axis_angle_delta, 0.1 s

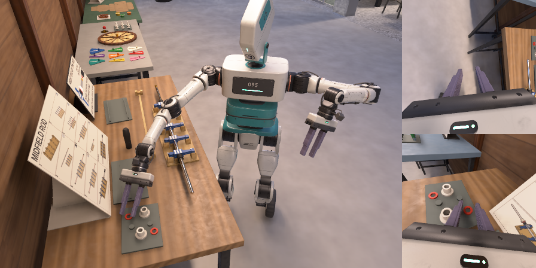R 831 -416 34, 82 -3 -57, -4 -100 0, 37. L 468 268 154, 38 -25 -89, 43 -80 41, 40. Base. Camera 1549 54 994, -79 -18 -59, -21 98 -2

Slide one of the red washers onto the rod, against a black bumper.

right position: 0.0 0.0 -0.9; rotation: -0.85 -0.50 -0.15 0.1
left position: 0.0 0.0 0.0
base: 0.0 0.0 0.0
